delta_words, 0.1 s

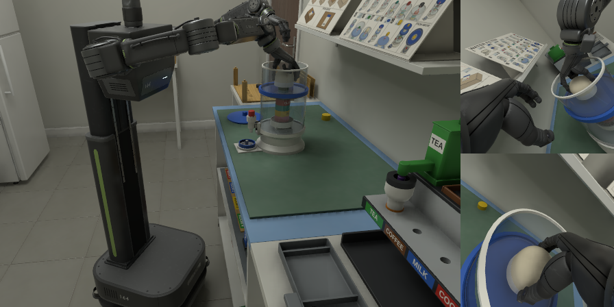R 199 316 1311, -1 100 1, 100 1 0, 67, tips 12 1 105, 20 81 106, 6 81 105, -8 33 53, -17 33 48. L 202 209 1482, 22 93 -30, -56 37 74, 48, tips 13 -9 104, 20 -69 105, 5 -70 105, -9 -34 56, -18 -33 50. Base. Camera 603, 0 43 90, 100 1 0

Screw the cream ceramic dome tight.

R up 1 near 1 cw 6 tipright 1 open 2t500500500i500502500m500502500r500500501l500500501 L right 0 tipaway 0 open 1t500500500i500500500m500500500r500500501l500500500 B500500500
